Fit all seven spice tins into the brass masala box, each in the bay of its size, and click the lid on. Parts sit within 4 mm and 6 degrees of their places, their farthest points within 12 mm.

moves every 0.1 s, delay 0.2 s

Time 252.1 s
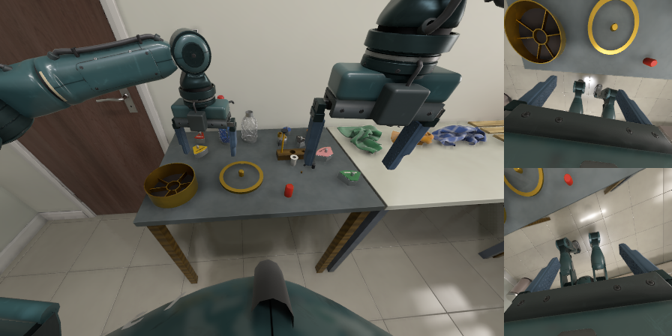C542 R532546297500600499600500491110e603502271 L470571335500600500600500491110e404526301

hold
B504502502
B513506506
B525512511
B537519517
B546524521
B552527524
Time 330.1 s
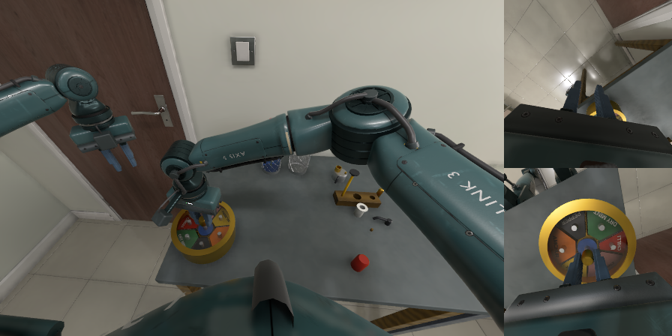C542 R463610308499600500403499523021e534531300 L410583337500600500586500552026e372541273

R500498500
R500497500
hold
hold
R500499500500500499516
hold
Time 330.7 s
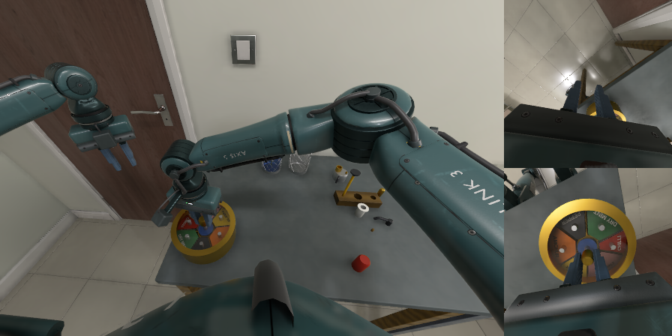C542 R463610307499600500403499523020e535531299 L410583336500600500585500552026e372540272

R500496500
R500491499
R501483498
R502477494
R505473485
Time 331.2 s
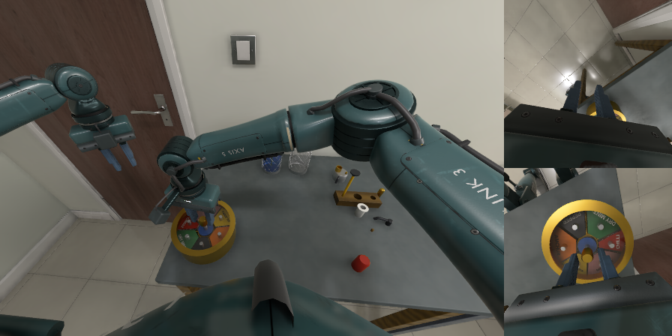C542 R463607307500600500403500523036e535530299 L410583336500600500586500552026e372540272

R508471475500500500540
R510470468500500500540
R511471464500500500540
R510473466500500500535
R509476469
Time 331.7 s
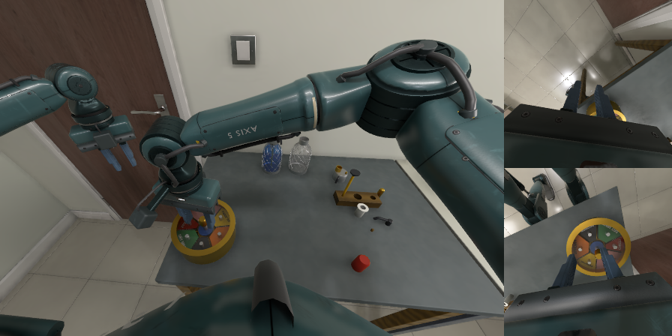C542 R467592296500600500403500523050e540519298 L410583336500600500586500552026e372540272

R508481474
R507488478
R505497484
R503505489
R502508494
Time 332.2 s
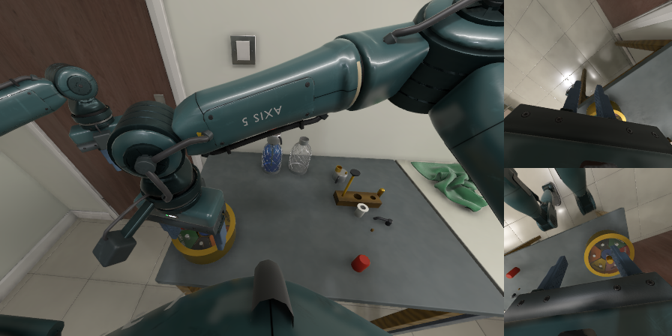C542 R471581281500600500403500523080e544510295 L410583336500600500585500552026e372540272

R501507498
R500504500
R500502500
hold
hold
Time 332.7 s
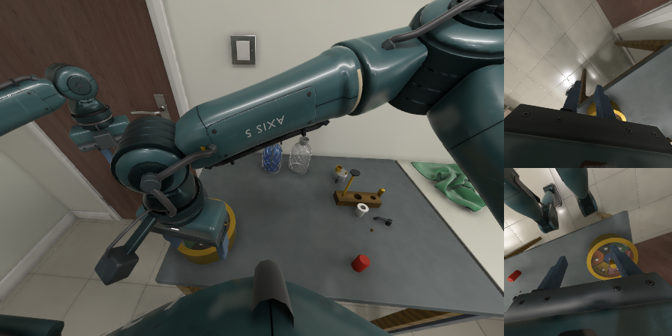C542 R472584279500600500403500523080e544511295 L410583336500600500586500552026e372540272

hold
hold
hold
hold
hold
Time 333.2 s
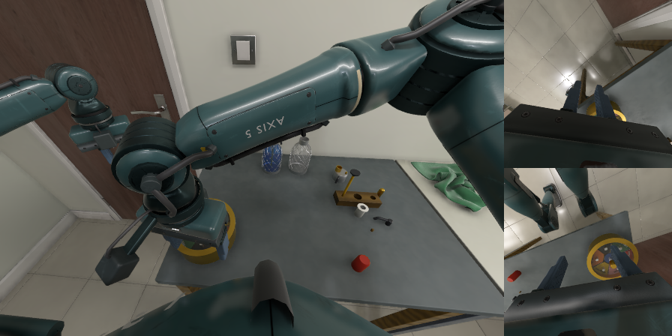C542 R472584279500600500403500523080e544511295 L410583336500600500586500552026e372540272

hold
hold
hold
hold
hold
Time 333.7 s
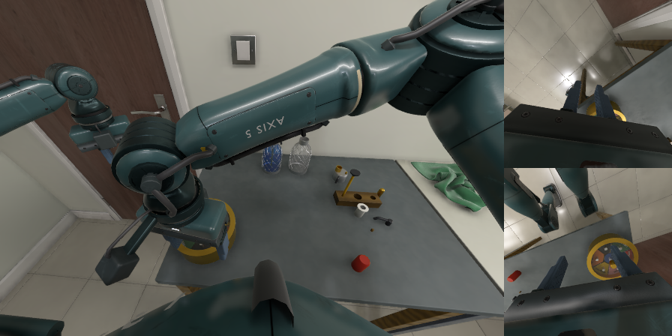C542 R472584279500600500403500523080e544511295 L410583336500600500586500552026e372540272

done
